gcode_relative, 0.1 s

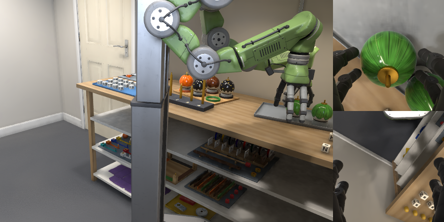R 350 -169 206, 0 0 -100, 0 100 0, 126, tips 18 -74 147, 18 74 147, -18 74 147, -18 -74 147. L 554 323 88, -1 0 -100, 92 38 -1, 85, tips 19 50 146, 18 -51 146, -18 -51 146, -18 51 146. Base. Camera 50 -1043 478, -10 94 -33, 99 12 4

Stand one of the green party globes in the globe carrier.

T2 G91 G1 X-1.1 Y-0.4 Z-5.8 A0.0 B0.0 C0.0 S66.2
T2 M100 (thumb) 0.0 -1.2 0.0
T2 M100 (index) 0.0 -2.7 0.0
T2 M100 (middle) 0.0 -2.7 0.0
T2 M100 (ring) 0.0 2.7 0.0
